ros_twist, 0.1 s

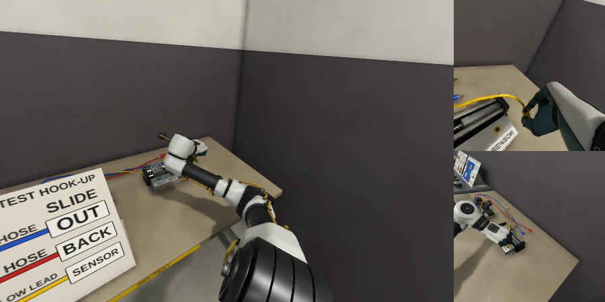R 434 -658 117, 21 -27 -94, -5 -96 27, 3, tips 15 34 124, 16 59 126, 7 45 63, -10 43 56, -22 42 51. Base. Head -67 29. Camera 62 -90 562, 30 -80 -52, -92 -38 6

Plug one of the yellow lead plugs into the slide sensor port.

twist: {linear: {x: 0.064, y: 0.094, z: -0.020}, angular: {x: 0.18, y: -0.67, z: -0.23}}
gripper: {position: 0.000}
thumb: {thumb_x: 0.000, thumb_y: 0.000, thumb_z: 0.000}
index: {index_x: 0.000, index_y: 0.000, index_z: 0.000}
middle: {middle_x: 0.000, middle_y: 0.000, middle_z: 0.000}
ring: {ring_x: 0.000, ring_y: 0.000, ring_z: 0.000}
little: {little_x: 0.000, little_y: 0.000, little_z: 0.000}
cmd_vel: {linear: {x: 0.000, y: 0.000}, angular: {z: 0.00}}
head: {pan: 0.00, tilt: 0.00}
